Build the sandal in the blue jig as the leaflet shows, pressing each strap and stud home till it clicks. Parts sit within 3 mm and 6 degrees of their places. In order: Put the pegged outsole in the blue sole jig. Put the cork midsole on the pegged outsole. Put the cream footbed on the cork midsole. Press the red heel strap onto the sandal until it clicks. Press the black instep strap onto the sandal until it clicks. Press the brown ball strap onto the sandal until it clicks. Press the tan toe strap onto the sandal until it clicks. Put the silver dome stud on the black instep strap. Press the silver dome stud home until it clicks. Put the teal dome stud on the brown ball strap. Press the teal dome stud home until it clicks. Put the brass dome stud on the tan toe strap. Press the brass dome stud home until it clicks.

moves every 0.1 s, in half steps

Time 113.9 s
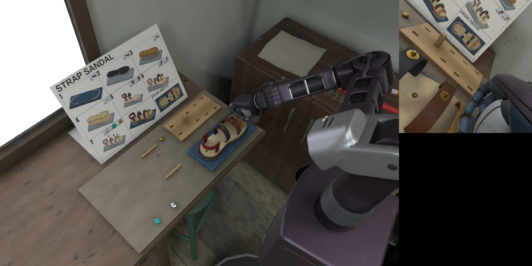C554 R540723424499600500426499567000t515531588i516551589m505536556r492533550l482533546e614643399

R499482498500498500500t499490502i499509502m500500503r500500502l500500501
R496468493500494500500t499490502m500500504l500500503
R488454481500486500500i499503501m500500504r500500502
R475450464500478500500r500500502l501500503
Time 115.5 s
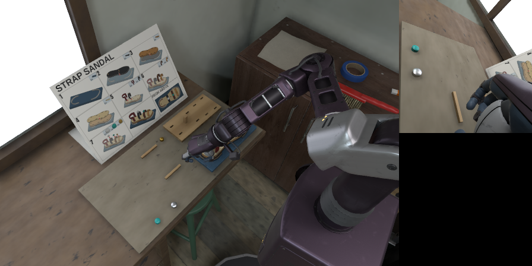C554 R503715372500600500400500492017t514519590i514561591m505536562r492534556l482533550e581654409

R436530406500482500500e394546489
R439538411
R448546421
R459552438
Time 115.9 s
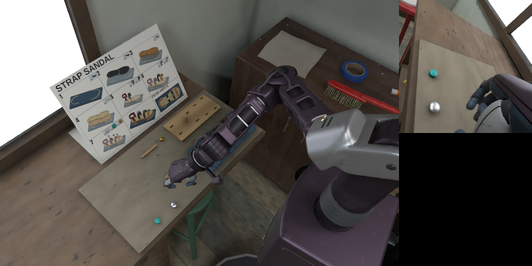C554 R490723355500600500401500484017t514519590i514561591m505536562r492534556l482533550e560664405

R473554458
R483550473
R493542485
R497530492
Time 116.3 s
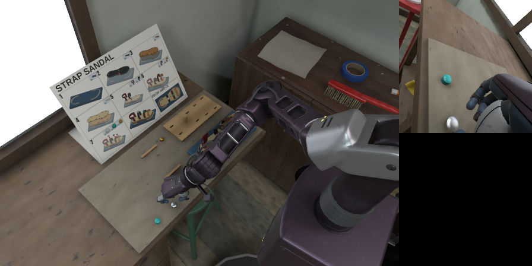C554 R486732349500600500401500484017t514519590i514561591m505536562r492534556l482533550e555673400

hold
hold
hold
hold
R499512498
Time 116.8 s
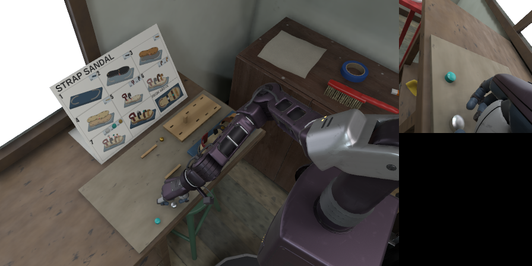C554 R486734349500600500401500484017t514519590i514561591m505536562r492534556l482533550e555674400

R500524500
R499526498
R499516498
R501508497
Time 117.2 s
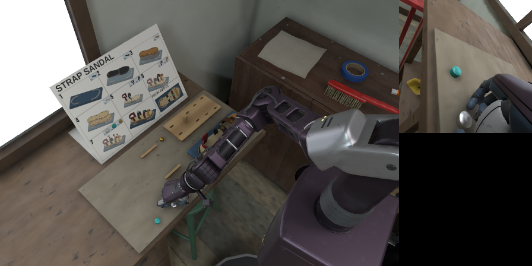C554 R486739349500600500401500484017t514519590i514561591m505536562r492534556l482533550e555676399

hold
hold
Rt501505501i501496501
hold
Ri500496501
